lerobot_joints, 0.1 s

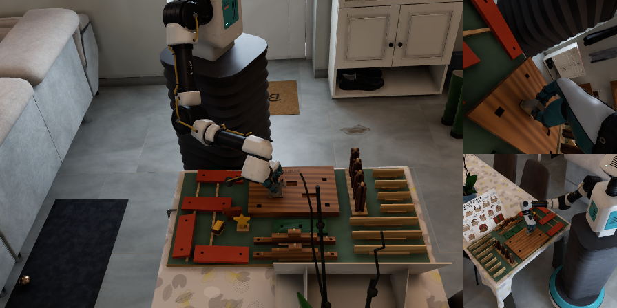R joints 16 28 82 70 -106 -127, 408 -298 82, 29 22 -93, -59 81 1, 11, tips 14 34 124, 23 60 125, 6 60 125, -10 43 56, -22 42 51. Torso joints 440. Base. Camera 1034 -1261 1254, -48 58 -66, 82 57 -9
{"j1.pos": 15.6, "j2.pos": 27.9, "j3.pos": 82.4, "j4.pos": 69.9, "j5.pos": -105.8, "j6.pos": -127.1, "grip.pos": 12, "thumb_x.pos": 14.3, "thumb_y.pos": 33.6, "thumb_z.pos": 124.3, "index_x.pos": 22.9, "index_y.pos": 60.1, "index_z.pos": 125.5, "middle_x.pos": 5.8, "middle_y.pos": 59.5, "middle_z.pos": 125.3, "ring_x.pos": -10.4, "ring_y.pos": 42.8, "ring_z.pos": 55.8, "little_x.pos": -22.2, "little_y.pos": 42.0, "little_z.pos": 50.8, "t1.pos": 439.8, "forward.pos": 0.0, "left.pos": 0.0, "turn_left.pos": 0.0}

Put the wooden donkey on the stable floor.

{"j1.pos": 15.6, "j2.pos": 27.5, "j3.pos": 81.4, "j4.pos": 69.3, "j5.pos": -105.4, "j6.pos": -128.0, "grip.pos": 0, "thumb_x.pos": 15.1, "thumb_y.pos": 46.8, "thumb_z.pos": 120.3, "index_x.pos": 21.8, "index_y.pos": 52.6, "index_z.pos": 123.2, "middle_x.pos": 5.6, "middle_y.pos": 52.5, "middle_z.pos": 122.3, "ring_x.pos": -10.7, "ring_y.pos": 42.2, "ring_z.pos": 56.3, "little_x.pos": -21.6, "little_y.pos": 41.6, "little_z.pos": 50.9, "t1.pos": 439.8, "forward.pos": 0.0, "left.pos": 0.0, "turn_left.pos": 0.0}
